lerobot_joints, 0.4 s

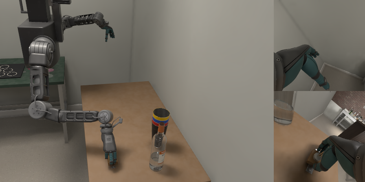R joints -4 36 15 91 2 -84 71, 420 -635 33, 0 1 -100, 13 -99 -1, 46, tips 15 15 124, 24 76 125, 6 76 125, -10 40 66. L joints -10 81 22 132 51 -99 90, 439 451 335, 13 -4 -99, -55 -84 -4, 96, tips 15 12 123, 21 -106 124, 4 -106 125, -13 -107 122. Torso joints 401. Base. Camera 387 -1527 956, 14 86 -50, 99 -13 6
{"right_j1.pos": -4.5, "right_j2.pos": 36.4, "right_j3.pos": 15.4, "right_j4.pos": 91.5, "right_j5.pos": 2.0, "right_j6.pos": -83.5, "right_j7.pos": 71.3, "right_grip.pos": 48, "right_thumb_x.pos": 15.1, "right_thumb_y.pos": 15.4, "right_thumb_z.pos": 124.1, "right_index_x.pos": 23.6, "right_index_y.pos": 76.5, "right_index_z.pos": 125.3, "right_middle_x.pos": 6.0, "right_middle_y.pos": 76.4, "right_middle_z.pos": 125.2, "right_ring_x.pos": -10.0, "right_ring_y.pos": 40.2, "right_ring_z.pos": 65.7, "left_j1.pos": -10.1, "left_j2.pos": 81.0, "left_j3.pos": 22.4, "left_j4.pos": 131.6, "left_j5.pos": 51.2, "left_j6.pos": -99.2, "left_j7.pos": 89.9, "left_grip.pos": 100, "left_thumb_x.pos": 15.0, "left_thumb_y.pos": 12.0, "left_thumb_z.pos": 123.1, "left_index_x.pos": 21.1, "left_index_y.pos": -105.6, "left_index_z.pos": 124.2, "left_middle_x.pos": 4.0, "left_middle_y.pos": -106.2, "left_middle_z.pos": 125.3, "left_ring_x.pos": -12.6, "left_ring_y.pos": -106.9, "left_ring_z.pos": 121.5, "t1.pos": 401.3, "forward.pos": 0.0, "left.pos": 0.0, "turn_left.pos": 0.0}

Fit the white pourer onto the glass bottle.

{"right_j1.pos": -4.4, "right_j2.pos": 36.2, "right_j3.pos": 15.2, "right_j4.pos": 91.1, "right_j5.pos": 1.8, "right_j6.pos": -83.2, "right_j7.pos": 71.5, "right_grip.pos": 32, "right_thumb_x.pos": 15.9, "right_thumb_y.pos": 29.3, "right_thumb_z.pos": 122.7, "right_index_x.pos": 23.1, "right_index_y.pos": 70.7, "right_index_z.pos": 124.8, "right_middle_x.pos": 6.0, "right_middle_y.pos": 70.6, "right_middle_z.pos": 123.7, "right_ring_x.pos": -10.0, "right_ring_y.pos": 40.2, "right_ring_z.pos": 62.7, "left_j1.pos": -10.1, "left_j2.pos": 81.0, "left_j3.pos": 22.4, "left_j4.pos": 131.6, "left_j5.pos": 51.2, "left_j6.pos": -99.2, "left_j7.pos": 89.9, "left_grip.pos": 100, "left_thumb_x.pos": 15.0, "left_thumb_y.pos": 11.9, "left_thumb_z.pos": 123.1, "left_index_x.pos": 21.1, "left_index_y.pos": -105.6, "left_index_z.pos": 124.2, "left_middle_x.pos": 4.0, "left_middle_y.pos": -106.2, "left_middle_z.pos": 125.3, "left_ring_x.pos": -12.6, "left_ring_y.pos": -106.9, "left_ring_z.pos": 121.5, "t1.pos": 401.2, "forward.pos": -0.1, "left.pos": 0.1, "turn_left.pos": 0.0}
